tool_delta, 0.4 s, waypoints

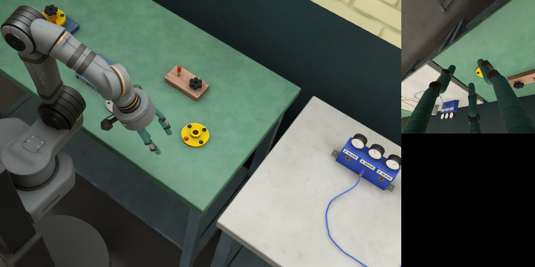R -9 1242 790, 38 92 6, -81 31 49, 62. Base. Camera 1401, 8 83 55, 100 -9 0

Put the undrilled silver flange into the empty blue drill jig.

R436622516483507554494 B500500500
